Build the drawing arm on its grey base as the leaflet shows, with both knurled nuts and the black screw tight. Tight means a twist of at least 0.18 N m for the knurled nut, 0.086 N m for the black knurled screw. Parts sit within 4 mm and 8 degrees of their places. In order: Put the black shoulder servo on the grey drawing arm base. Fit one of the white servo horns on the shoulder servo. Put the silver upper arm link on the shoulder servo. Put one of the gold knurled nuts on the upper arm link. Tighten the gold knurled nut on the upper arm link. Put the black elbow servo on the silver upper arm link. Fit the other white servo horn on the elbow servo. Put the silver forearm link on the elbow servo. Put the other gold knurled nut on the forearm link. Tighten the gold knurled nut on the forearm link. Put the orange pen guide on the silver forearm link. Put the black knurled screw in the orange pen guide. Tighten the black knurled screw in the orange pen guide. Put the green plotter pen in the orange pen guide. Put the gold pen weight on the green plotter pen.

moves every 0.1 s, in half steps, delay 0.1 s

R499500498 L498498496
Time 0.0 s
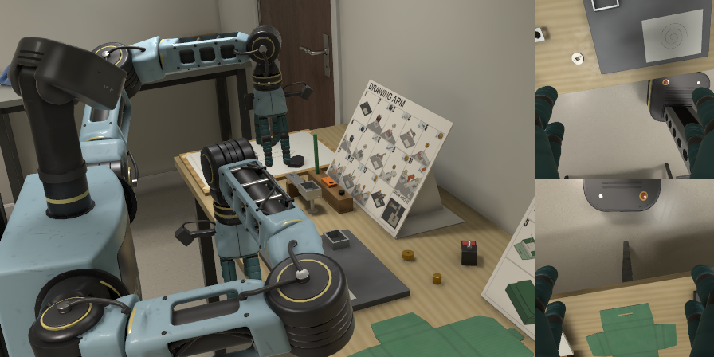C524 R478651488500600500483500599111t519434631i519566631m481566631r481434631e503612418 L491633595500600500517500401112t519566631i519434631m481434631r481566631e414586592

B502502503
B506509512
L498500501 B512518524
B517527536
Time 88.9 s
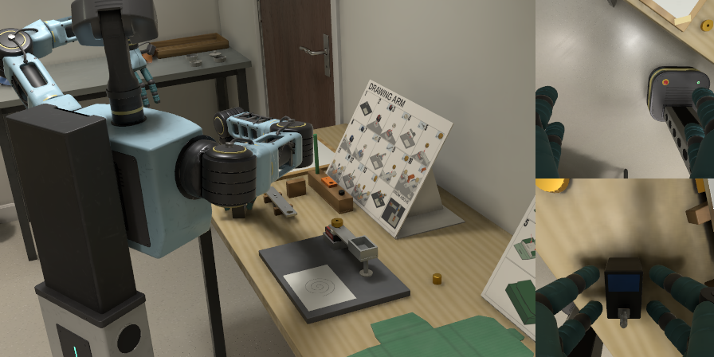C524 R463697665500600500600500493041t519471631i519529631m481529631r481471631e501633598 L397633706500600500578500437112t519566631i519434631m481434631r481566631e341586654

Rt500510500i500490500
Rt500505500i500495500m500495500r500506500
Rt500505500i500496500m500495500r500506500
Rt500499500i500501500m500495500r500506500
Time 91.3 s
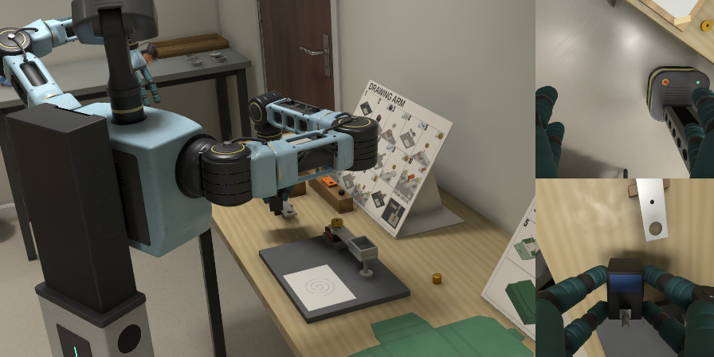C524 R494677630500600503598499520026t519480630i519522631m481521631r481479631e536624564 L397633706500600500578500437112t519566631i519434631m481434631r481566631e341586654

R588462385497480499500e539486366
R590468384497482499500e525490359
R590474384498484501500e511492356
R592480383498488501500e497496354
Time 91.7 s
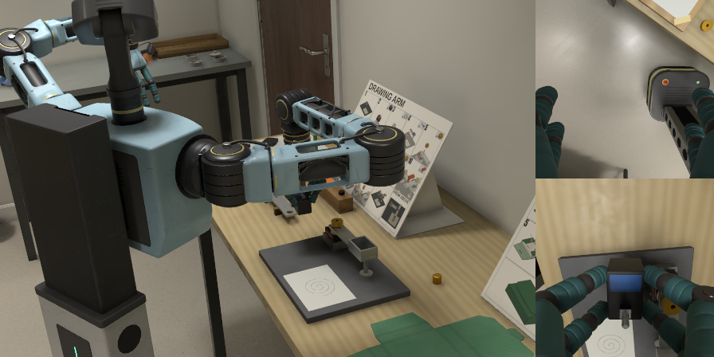C524 R510671610500600504595499531026t519480630i519522631m481521631r481479631e541621538 L397633706500600500578500437112t519566631i519434631m481434631r481566631e341586654

R593486385497490499500e483496357
R593492385497492499500
R590500388
R577512400497496499500
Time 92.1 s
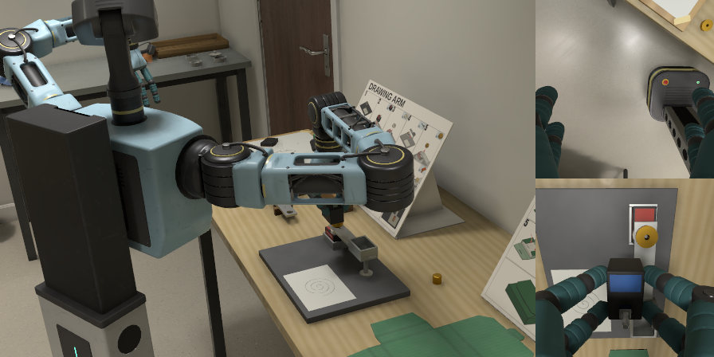C524 R526669590500600504593499536026t519480630i519522631m481521631r481479631e537621512 L397633706500600500578500437112t519566631i519434631m481434631r481566631e341586654

R564522419
R539518449497498499500
hold
hold
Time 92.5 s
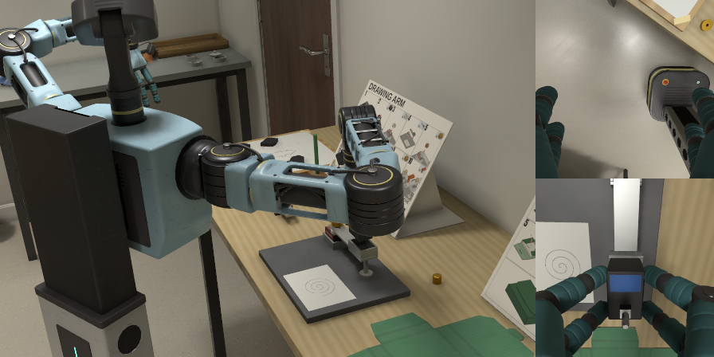C524 R535672579500600503593499537026t519480630i519522631m481521631r481479631e531622501 L397633706500600500578500437112t519566631i519434631m481434631r481566631e341586654

hold
hold
R497510499497500499500
R496520500
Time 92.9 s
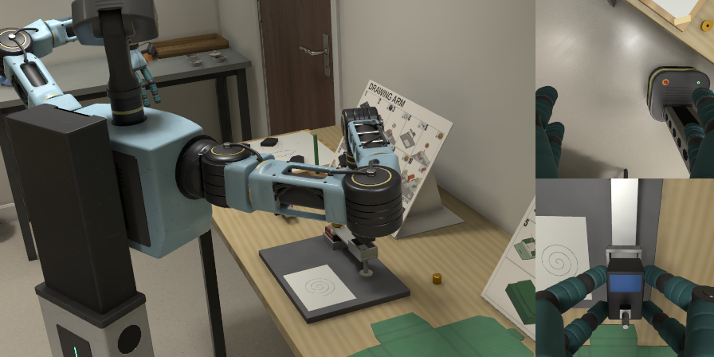C524 R535673579500600502593499537026t519480630i519522631m481521631r481479631e532622501 L397633706500600500578500437112t519566631i519434631m481434631r481566631e341586654

R498524501
R498518501
R499518498
R499520498
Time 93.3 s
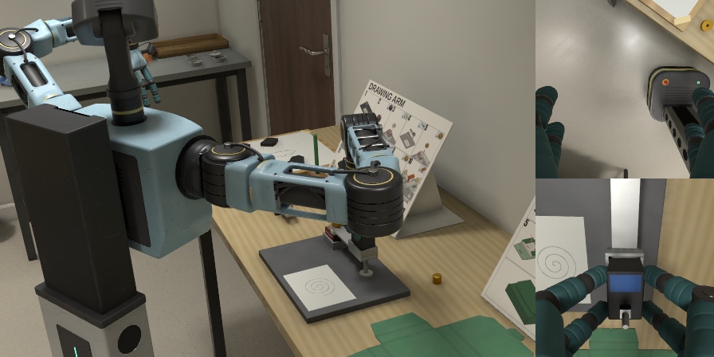C524 R535676579500600501593499537026t519480630i519522631m481521631r481479631e532622502 L397633706500600500578500437112t519566631i519434631m481434631r481566631e341586654

R498524496
R499524498
hold
R499506498
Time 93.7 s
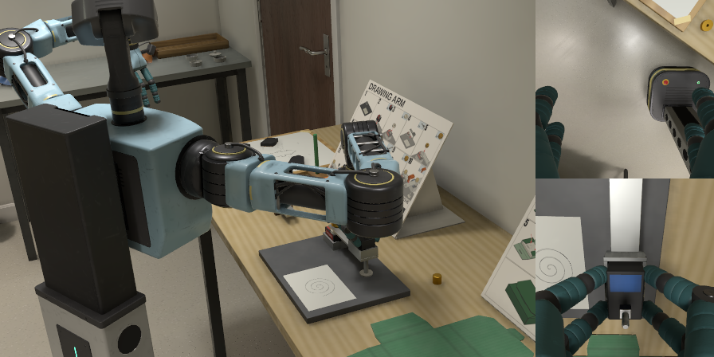C524 R535680579500600502593499537026t519480630i519522631m481521631r481479631e532623502 L397633706500600500578500437112t519566631i519434631m481434631r481566631e341586654

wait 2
R499502498t500511496i500481493m500483494r500516494
Rt500504499i500493498m500494498r500506498
Rt500499500i500501500m500501500r500499500
Rt500497500i500503500m500503500r500497500
Rt500495500i500505500m500505500r500495500
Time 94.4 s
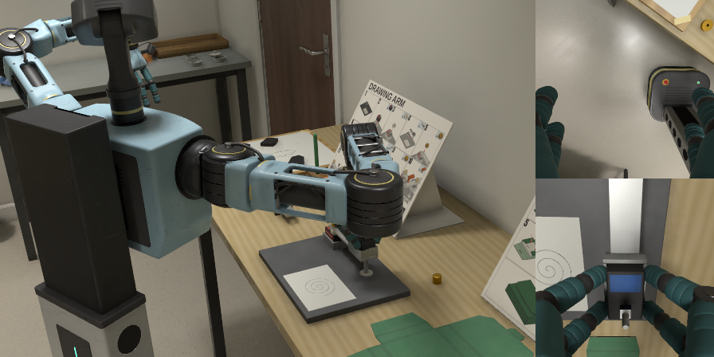C524 R535681579500600502593499537031t519477631i519525631m481524631r481476631e532623502 L397633706500600500578500437112t519566631i519434631m481434631r481566631e341586654

hold
Rt500497500i500502500
Rt500498500i500501500r500498500
hold
Rm500501500
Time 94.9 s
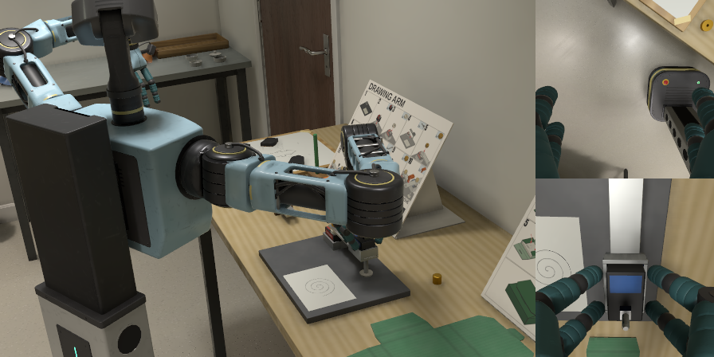C524 R535681579500600502593499537039t519473631i519527631m481528631r481472631e532623502 L397633706500600500578500437112t519566631i519434631m481434631r481566631e341586654

Rt500499500
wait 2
R499476498i500501500r500499500
R498452496500502500500
R502436490500508500500
R508436477500516500500
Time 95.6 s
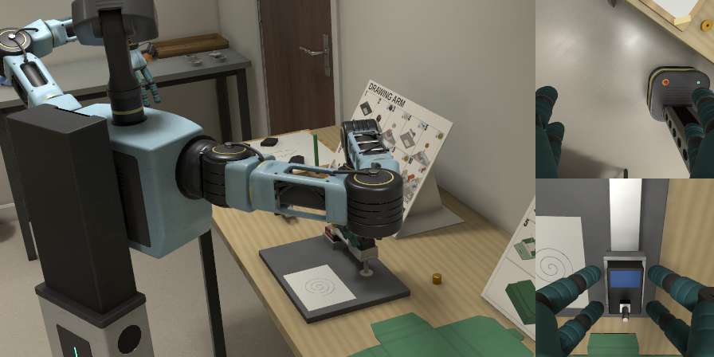C524 R535676579501600502593499536039t519472631i519528631m481528631r481472631e532622501 L397633706500600500578500437112t519566631i519434631m481434631r481566631e341586654

R523448447498540501500
R537466413498566501500
R549484390496586502500
R555500379496594500500e433502424
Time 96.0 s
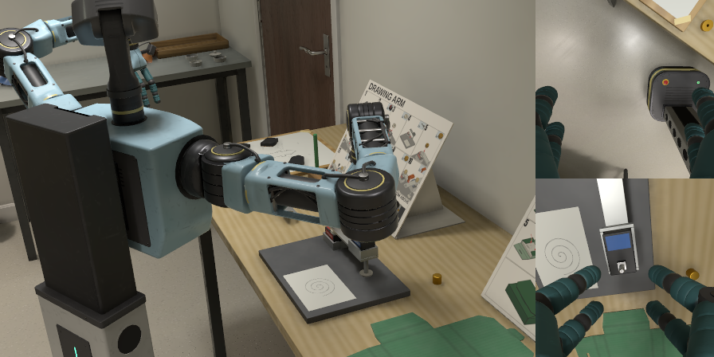C524 R541667566500600501600500502040t519472631i519528631m481528631r481472631e524621491 L397633706500600500578500437112t519566631i519434631m481434631r481566631e341586654

R563510380496600500500e437506438
R567518385496602502500
R570522388496604502500
R574526391494604502500
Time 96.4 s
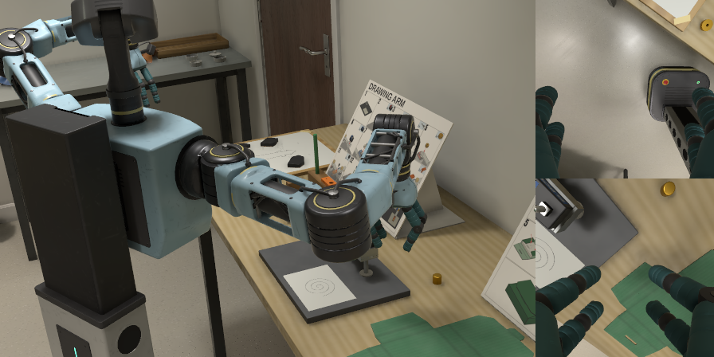C524 R551669548499600500586500450040t519472631i519528631m481528631r481472631e513621481 L397633706500600500578500437112t519566631i519434631m481434631r481566631e341586654

R575528395494604502500
R578532396496604502500e487502490
R578534398496604502500
R578534398498606501500
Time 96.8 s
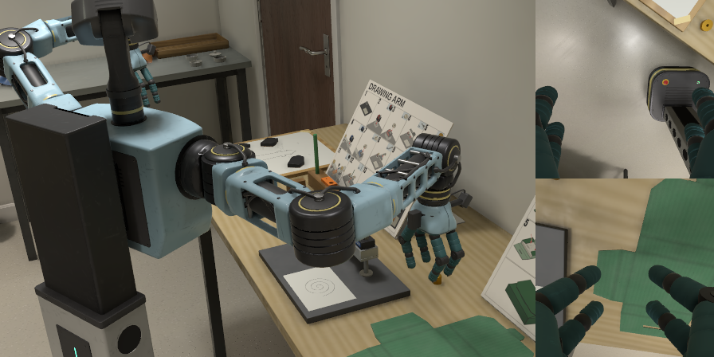C524 R566675527496600499531501405040t519472631i519528631m481528631r481472631e510621479 L397633706500600500578500437112t519566631i519434631m481434631r481566631e341586654

R577536398498606501500
R577536398498606501500
R577536400498606501500
R577538400498606501500
